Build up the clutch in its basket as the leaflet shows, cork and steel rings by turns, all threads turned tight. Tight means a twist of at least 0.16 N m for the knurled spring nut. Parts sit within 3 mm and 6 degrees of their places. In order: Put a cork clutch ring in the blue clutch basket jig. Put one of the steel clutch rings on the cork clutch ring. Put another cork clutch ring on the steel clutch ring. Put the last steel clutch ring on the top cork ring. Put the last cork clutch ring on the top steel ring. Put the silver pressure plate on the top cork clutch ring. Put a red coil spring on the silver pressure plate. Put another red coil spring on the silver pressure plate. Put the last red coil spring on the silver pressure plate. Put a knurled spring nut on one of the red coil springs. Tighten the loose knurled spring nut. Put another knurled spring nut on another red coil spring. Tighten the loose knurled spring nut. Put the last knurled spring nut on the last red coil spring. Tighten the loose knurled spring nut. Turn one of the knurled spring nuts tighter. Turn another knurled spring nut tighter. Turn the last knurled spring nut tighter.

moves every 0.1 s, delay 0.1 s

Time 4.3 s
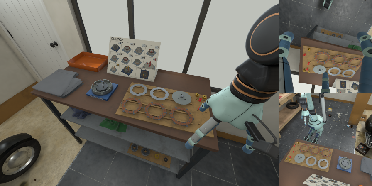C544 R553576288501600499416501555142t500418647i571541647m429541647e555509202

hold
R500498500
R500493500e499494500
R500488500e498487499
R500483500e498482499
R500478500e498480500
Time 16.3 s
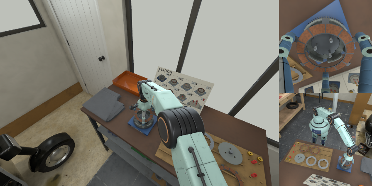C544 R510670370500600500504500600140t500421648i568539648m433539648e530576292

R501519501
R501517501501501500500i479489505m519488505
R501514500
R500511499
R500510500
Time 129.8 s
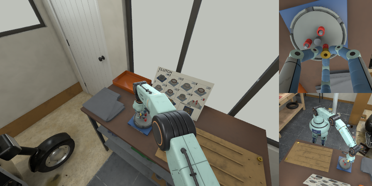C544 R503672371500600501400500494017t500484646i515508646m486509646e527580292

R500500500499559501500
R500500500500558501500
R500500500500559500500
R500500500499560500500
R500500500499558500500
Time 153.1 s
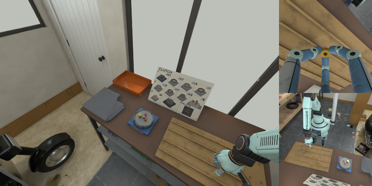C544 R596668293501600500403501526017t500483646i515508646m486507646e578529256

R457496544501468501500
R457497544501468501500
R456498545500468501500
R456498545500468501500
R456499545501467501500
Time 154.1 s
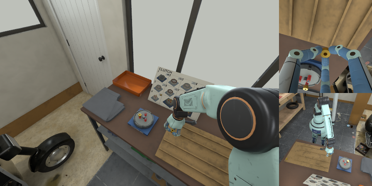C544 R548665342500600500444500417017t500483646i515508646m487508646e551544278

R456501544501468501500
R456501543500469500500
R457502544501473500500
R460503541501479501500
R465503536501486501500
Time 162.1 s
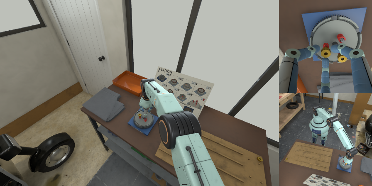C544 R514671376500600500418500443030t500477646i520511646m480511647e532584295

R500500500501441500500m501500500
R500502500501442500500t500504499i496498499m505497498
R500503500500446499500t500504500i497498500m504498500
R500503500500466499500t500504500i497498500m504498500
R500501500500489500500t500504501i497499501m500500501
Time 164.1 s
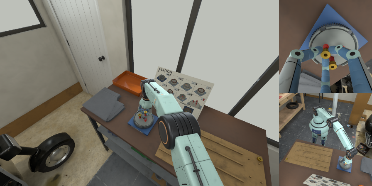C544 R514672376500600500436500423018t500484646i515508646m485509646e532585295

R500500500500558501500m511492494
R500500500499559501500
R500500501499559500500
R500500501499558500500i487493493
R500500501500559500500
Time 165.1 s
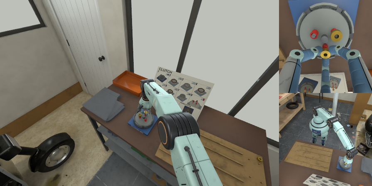C544 R513672376500600500479500598017t500483646i515507646m485508646e532585295

R501500501500559500500
R501500500500558500500
R501500500499558501500
R501500500499558501500
R501500500500559500500
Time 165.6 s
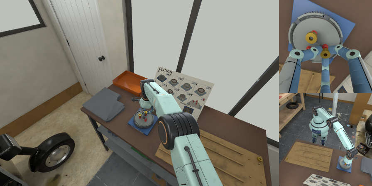C544 R514672376500600499580501560017t500483646i515507646m485508646e532586295

R500500500500559500500i488494494m509493495
R500500500500558500500
R501500500499559500500
R501500500499558500500
R500500500500559500500
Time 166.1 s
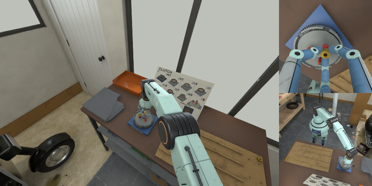C544 R514672376500600499589500454017t500483646i514507646m485508646e532586295

R500500500500555500500t501508496i492495495m508495496
R500500500500533500500t500503499i497498499m503498499
R500500500500512500500t500499500i501500500m499500500
Rt500497500i503501500m498501500
Rt500495500i504502500m496502500
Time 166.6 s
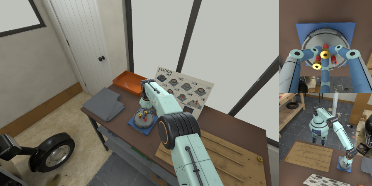C544 R514672376500600500544500410020t500482647i516508646m483509646e532585295

hold
Ri502502500m498501500
Rt500499500i502502500m499501500
R500500500500496500500t500499500
R500498500500475500500
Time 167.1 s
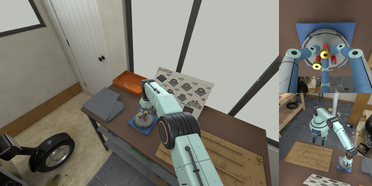C544 R514672376500600500545500411029t500477647i519511646m480511646e532585295

R500497500500453500500m500501500
R500497500500444500500
R500499500500441500500
R500500500501442500500
R500500500501442500500
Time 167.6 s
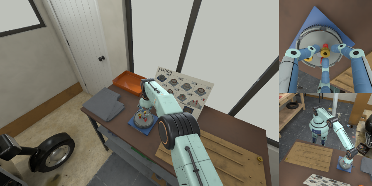C544 R514671376500600499598500481030t500477647i520511646m480512646e532585295

R500500500501440500500
R500501500500441500500
R500500500500441499500
R500500500500441499500
R500499500500442500500
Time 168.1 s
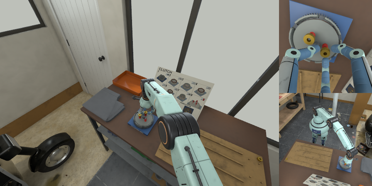C544 R513671376501600500559500581030t500477647i520511646m480512646e532586295

R500500500500442500500
R500500500501442500500
R500500500501441500500
R500500500500442500500
R500500500500441500500
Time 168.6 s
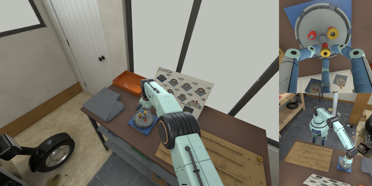C544 R513671376500600500453500588030t500477647i520511646m480512646e532585295

R500500500500441500500
R500500500501442499500
R500500500501441500500
R500500500500440500500
R501500500500441499500
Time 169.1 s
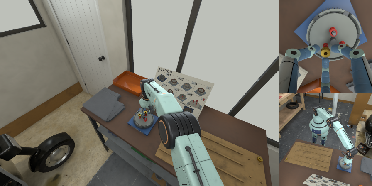C544 R513671376500600500400500495030t500477647i520511646m480512646e532585295

R500500500501442500500
R500500500501441500500
R500500500501441500500t500501500
R500502500501440500500t500504498i496498498m504497498
R500503500500445499500t500505500i497498500m503498500
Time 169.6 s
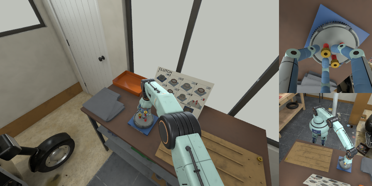C544 R514671376499600500462500408030t500477647i520511646m480512646e532584295

R500502500500467499500m503498501
Rt500503501i498499501m502499501
Rt500504500i497499500m504498500
Rt500505500i496498500m505498500
R500501500t500500499m501500500
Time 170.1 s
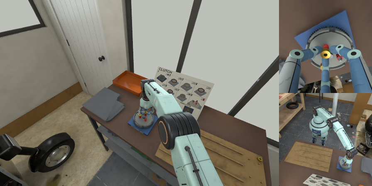C544 R514672376500600500502500400019t500483647i515509647m484509647e532585295

Rt500503498i498499499m503498498
Rt500507496i493496496m508495495
Rt500509497i492495496m510494495
hold
hold
Ri492496496
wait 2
R500500500500525500500
R500500500500550501500
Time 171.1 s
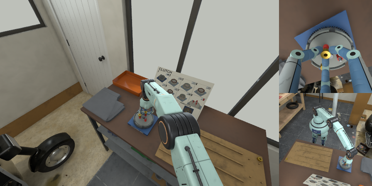C544 R514672376500600500485500401018t500484647i515509646m485509646e532585295

R500500500500557501500
R500500500499557500500t500509496i490494495m510492495
R500500500499558500500i488494494m512491493
R500500500499559500500t500510495
R500500500500558500500
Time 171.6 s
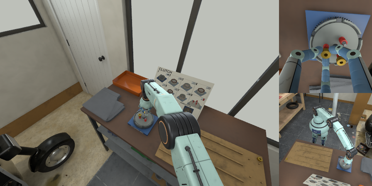C544 R514672376500600500405500468017t500484647i515508646m486509646e532585295

R500500500500560500500
R500500500500560501500
R500500501500558501500
R500500501499559501500
R500500501499560500500
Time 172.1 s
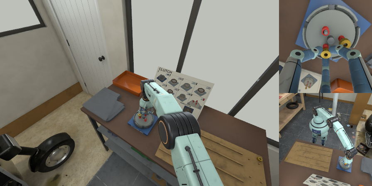C544 R514672376500600500430500571017t500484646i515508646m486509646e532585295

R500500501500560500500
R500500501500558500500
R500500501500559501500
R500500501500559501500
R500500501500559500500
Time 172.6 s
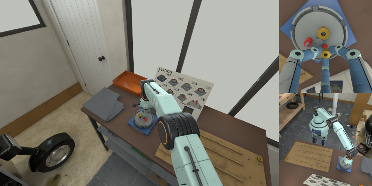C544 R513673376500600500535500594017t500484647i515508646m486508646e532586295

R501500501500560500500
R501500501500558500500
R501500501499559500500
R501500501500559500500i488495494m511492494
R501500501500558500500
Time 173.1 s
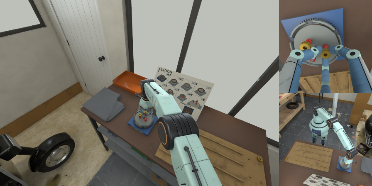C544 R514673376500600499600500508017t500484647i514508646m485508646e532586295

R501500500500558500500
R501500500500559500500
R500500500500560500500
R500500500500555500500t500508497i491496496m509494496
R500500500500534500500t500503499i497498499m503498499
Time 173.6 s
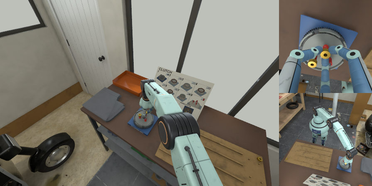C544 R513673376500600500552500415017t500484647i514508646m485508646e532585295

R500500500500511500500t500499500i501500500m499500500
Rt500497500i503501500m497501500
Rt500495500i504503500m496502500
Rt500494500i505503500m496503500
Ri503502501
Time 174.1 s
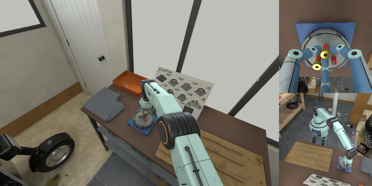C544 R513673376500600500544500410027t500478647i519511646m481510647e532585295

Rt500498500m499501500
R500500500500496500500
R500498500500475500500
R500497500500453500500
R500498500500444500500
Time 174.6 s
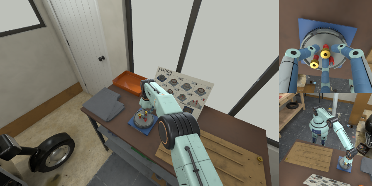C544 R513672376500600500573500432031t500476647i520512647m479511647e532585295

R500499500500441500500
R500500500500441500500
R500500500501442500500
R500500500501443500500
R501499500500441500500
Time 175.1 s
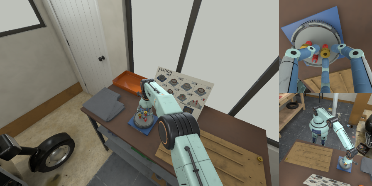C544 R513672376500600500593500536031t500476647i520512647m479511647e532585295

R500500500500440500500
R500500500500442500500
R500500500501442500500
R500500500501440500500
R500500500500442499500
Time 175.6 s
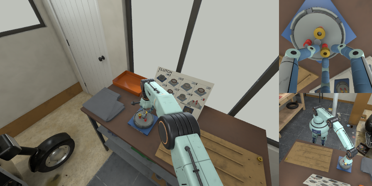C544 R514672376500600500506500600031t500476647i520512647m479511647e532585295

R500500500500442499500
R500501500500442500500
R500500500501443500500
R500500500501442500500
R500499500500441500500
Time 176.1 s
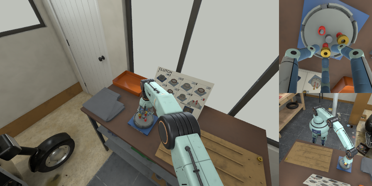C544 R513672376500600501413500550031t500476647i520512647m479511647e532584295

R500500500500441499500
R500500500501441500500
R500500500501440500500
R501500500501442499500
R500500500500442499500
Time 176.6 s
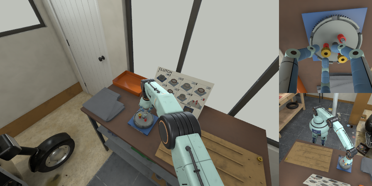C544 R514672376500600501418500442031t500476647i520512647m479511647e532584295

R500500500500442500500t500502499i498499499m502499499
R500502500501442500500t500502500i499499500m502500500
R500504500501446500500t500505500i495497500m505498500
R500503500500467500500t500505500m504498500
R500501500500489500500t500505500i495497500m504497500
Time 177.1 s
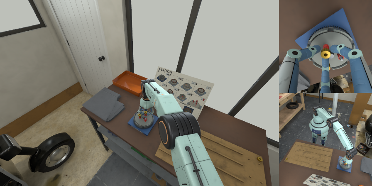C544 R514673376499600500500500400022t500481647i516509647m483509647e532586295

Rt500505500i495497500m501500500
Rt500505500i499499500
Rt500503498i494497497m506497497
Rt500506496i490494494m511494495
Rt500507496i489494494m511494495
hold
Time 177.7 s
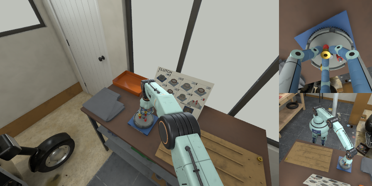C544 R514673376499600500502500400018t500484646i514508647m485509646e532585295

hold
R500500500500525500500
R500500500499550500500
R500500500499557500500
R500500500500558500500t500508496i488494493m511493494
R500500500500558500500t500509496i486493493m512492494
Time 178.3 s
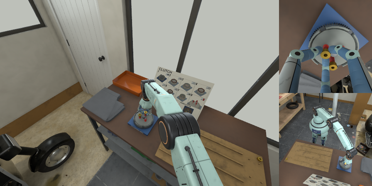C544 R514673376500600500436500423017t500484646i515508647m485509646e532585295

R500500500499558500500i485493492m512491493
R500500500499558500500
R500500501500559500500i485494492
R500500501500558500500
R500500501500558501500
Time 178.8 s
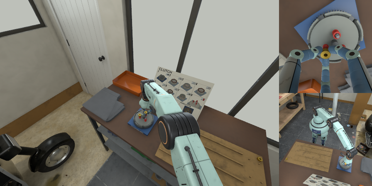C544 R514673376501600500403501525017t500484646i515508647m486509646e532586295

R500500501500559501500
R501500501499559500500
R500500501499558500500
R500500501500559500500
R501500500500558500500
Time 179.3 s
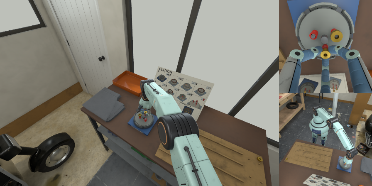C544 R513673376501600500480501598017t500483646i514507646m485508646e532586295

R501500500500559500500
R501500501500559500500
R501500500500559501500
R501500500500559501500
R501500500500559500500t500511495i485495493m511493494
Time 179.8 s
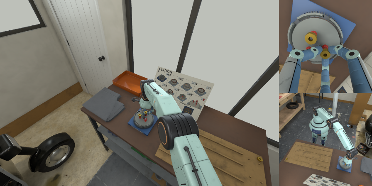C544 R514673376500600500580500560017t500483647i514507646m485508646e532586295

R500500500499559500500
R500500500499558500500
R501500500500558500500
R501500500500558500500
R500500500500558500500
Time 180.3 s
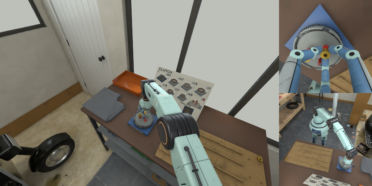C544 R514673376500600500589500454017t500484646i514508646m485508646e532586295

R500500500500555500500t500508496i490495495m509494496
R500500500500533500500t500502499i497498499m503498499
R500500500500512500500t500499500i501500500m499500500
Rt500497500i503502500m498501500
R500500500t500495500i504503500m496502500
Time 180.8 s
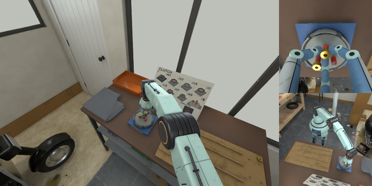C544 R514673376500600500543500410020t500482647i515509647m483509647e532585295

Rt500494500i505504500m495503500
Rt500496500i504502500m497502500
Rm499501500
R500500500500496500500
R500498500500477500500
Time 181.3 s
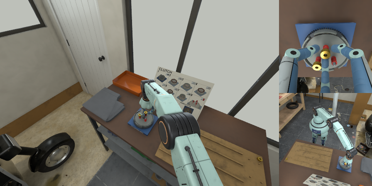C544 R514673376500600500544500410031t500476646i520512647m479511647e532585295

R500496500500457500500
R500497500500448500500
R500500500500447500500
R500501500500447500500
R500500500501447500500
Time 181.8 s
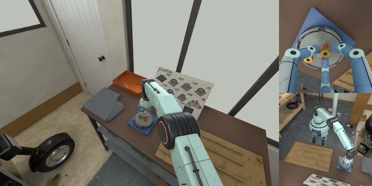C544 R514672376500600499597500474031t500476646i521512647m479511647e532586295

R500499500501447500500
R500499500500446500500
R500501500500446500500
R500501500501447500500
R500499500501447500500
